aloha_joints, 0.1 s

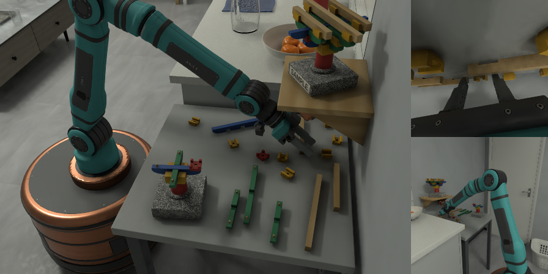R joints 16 14 106 9 7 -18, 893 -239 28, 77 -21 -61, 17 98 -12, 47. Base. Camera 762 -1138 805, -15 76 -64, 99 14 -7
[0.285, 0.247, 1.854, 0.159, 0.118, -0.319, 0.43, 0.000, 0.000, 0.000]

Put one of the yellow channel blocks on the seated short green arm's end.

[0.277, 0.250, 1.847, -0.066, 0.134, -0.106, 0.43, 0.000, 0.000, 0.000]
